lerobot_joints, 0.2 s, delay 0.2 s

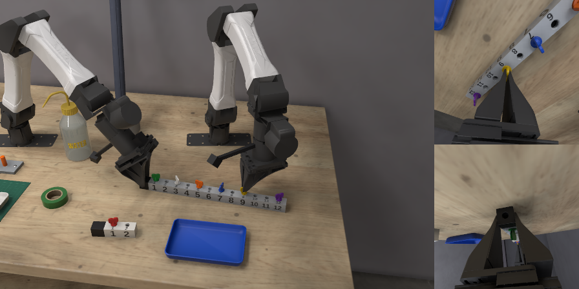R joints 58 21 109 14 80 -14, 279 94 20, 16 59 -79, -97 25 0, 25. L joints -20 5 116 58 90 87, 342 355 46, 0 1 -100, -96 -29 0, 2. Camera 1117 256 710, -82 3 -57, 3 100 1
{"right_j1.pos": 58.4, "right_j2.pos": 20.6, "right_j3.pos": 109.3, "right_j4.pos": 13.5, "right_j5.pos": 79.8, "right_j6.pos": -13.8, "right_grip.pos": 33, "left_j1.pos": -19.6, "left_j2.pos": 5.4, "left_j3.pos": 116.1, "left_j4.pos": 58.2, "left_j5.pos": 90.2, "left_j6.pos": 87.1, "left_grip.pos": 3}

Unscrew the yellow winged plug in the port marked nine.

{"right_j1.pos": 58.4, "right_j2.pos": 20.6, "right_j3.pos": 109.3, "right_j4.pos": 13.5, "right_j5.pos": 79.8, "right_j6.pos": -13.8, "right_grip.pos": 19, "left_j1.pos": -19.4, "left_j2.pos": 8.1, "left_j3.pos": 113.1, "left_j4.pos": 58.6, "left_j5.pos": 90.2, "left_j6.pos": 71.8, "left_grip.pos": 43}
